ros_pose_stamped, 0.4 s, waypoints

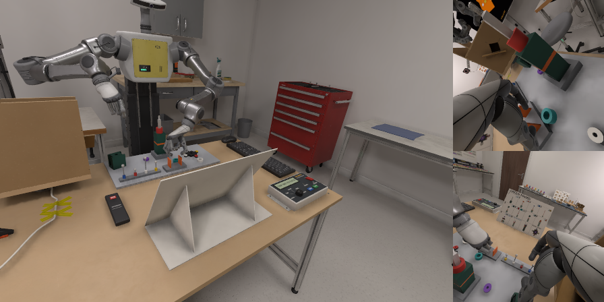R 586 -304 253, 0 26 -97, 100 0 0, 22, tips 15 24 122, 17 77 123, 7 47 80, -11 43 71. L 684 -96 65, 34 -6 -94, 17 99 0, 22, tips 15 -24 122, 17 -77 124, 7 -47 80, -11 -43 71. Base. Camera 1585 -525 557, -70 58 -42, 60 80 10
right_pose: {position: {x: 0.5860, y: -0.3037, z: 0.2532}, orientation: {x: -0.700, y: -0.702, z: -0.093, w: 0.090}}
right_gripper: {position: 0.0220}
right_thumb: {thumb_x: 0.0154, thumb_y: 0.0240, thumb_z: 0.1217}
right_index: {index_x: 0.0170, index_y: 0.0773, index_z: 0.1234}
right_middle: {middle_x: 0.0067, middle_y: 0.0471, middle_z: 0.0800}
right_ring: {ring_x: -0.0108, ring_y: 0.0434, ring_z: 0.0710}
left_pose: {position: {x: 0.6844, y: -0.0965, z: 0.0654}, orientation: {x: 0.083, y: 0.981, z: -0.014, w: 0.172}}
left_gripper: {position: 0.0219}
left_thumb: {thumb_x: 0.0153, thumb_y: -0.0241, thumb_z: 0.1225}
left_index: {index_x: 0.0171, index_y: -0.0771, index_z: 0.1238}
left_middle: {middle_x: 0.0067, middle_y: -0.0473, middle_z: 0.0800}
left_ring: {ring_x: -0.0105, ring_y: -0.0430, ring_z: 0.0714}
base: {forward: 0.0000, left: 0.0000, turn_left: 0.000}

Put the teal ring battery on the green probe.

right_pose: {position: {x: 0.5859, y: -0.3036, z: 0.2532}, orientation: {x: -0.700, y: -0.702, z: -0.093, w: 0.090}}
right_gripper: {position: 0.0224}
right_thumb: {thumb_x: 0.0158, thumb_y: 0.0238, thumb_z: 0.1217}
right_index: {index_x: 0.0165, index_y: 0.0774, index_z: 0.1234}
right_middle: {middle_x: 0.0067, middle_y: 0.0475, middle_z: 0.0793}
right_ring: {ring_x: -0.0108, ring_y: 0.0433, ring_z: 0.0705}
left_pose: {position: {x: 0.6682, y: -0.0928, z: 0.0182}, orientation: {x: 0.083, y: 0.981, z: -0.014, w: 0.172}}
left_gripper: {position: 0.0223}
left_thumb: {thumb_x: 0.0152, thumb_y: -0.0240, thumb_z: 0.1225}
left_index: {index_x: 0.0171, index_y: -0.0773, index_z: 0.1238}
left_middle: {middle_x: 0.0068, middle_y: -0.0473, middle_z: 0.0801}
left_ring: {ring_x: -0.0105, ring_y: -0.0430, ring_z: 0.0715}
base: {forward: 0.0000, left: 0.0001, turn_left: 0.000}
